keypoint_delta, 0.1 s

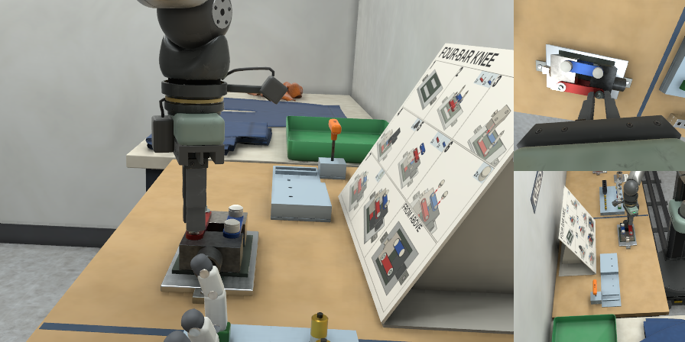R -64 212 606, 0 100 0, 24 0 -97, 18. Camera 282, 1 25 97, 100 -4 0

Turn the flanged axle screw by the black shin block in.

R500500500487501494513501506
